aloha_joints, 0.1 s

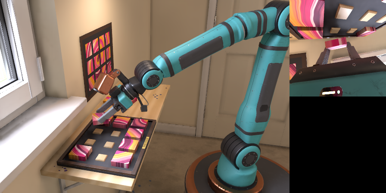R joints -17 -11 125 -9 16 11, 660 179 917, 76 19 -62, -25 97 0, 54. Camera 495 991 1372, 1 -91 -42, -100 -1 0
[-0.305, -0.198, 2.173, -0.165, 0.271, 0.191, 0.49]

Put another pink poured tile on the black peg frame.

[-0.390, -0.165, 2.145, -0.660, 0.349, 0.799, 0.40]
